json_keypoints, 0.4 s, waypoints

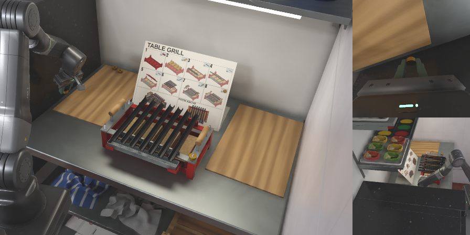R 637 76 84, 26 40 -88, -83 55 1, 26. Base. Camera -566 -554 982, 78 8 -62, 15 -99 6
{"arm": {"points": [605.0, 27.8, 188.9, 655.8, 63.2, 83.5, 617.3, 88.9, 83.8]}, "base": [0.0, 0.0, 0.000]}

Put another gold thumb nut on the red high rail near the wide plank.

{"arm": {"points": [585.2, -35.0, 257.9, 626.9, -5.7, 148.7, 612.8, 9.0, 149.2]}, "base": [0.1, 0.2, 0.000]}
